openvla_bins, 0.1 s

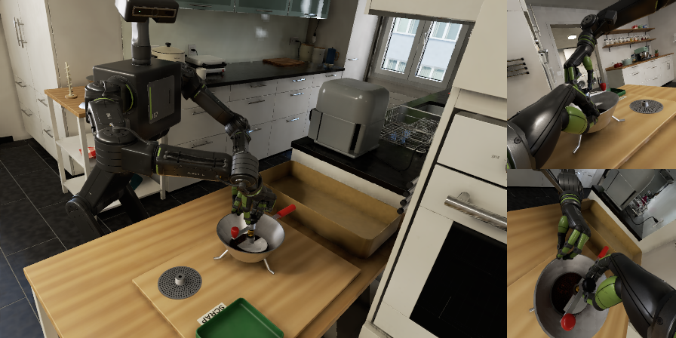R -4 137 956, -12 89 45, 53 -32 79, 23, tips 14 28 124, 23 66 125, 6 67 125, -11 43 56, -22 42 51. L -55 130 1052, -25 92 -32, -48 17 86, 0, tips 14 -42 123, 23 -49 124, 5 -53 124, -10 -43 56, -22 -42 51. Base. Camera 1527, 10 -89 -45

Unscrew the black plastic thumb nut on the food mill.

128 128 128 132 100 114 22 128 130 127 127 127 127 128 127 128 128 128 128 128 128 128 128 128 128 128 128 128 0 128 128 128 128 128 128 128 128 128 128 128 128 128 128 128 128 128 128
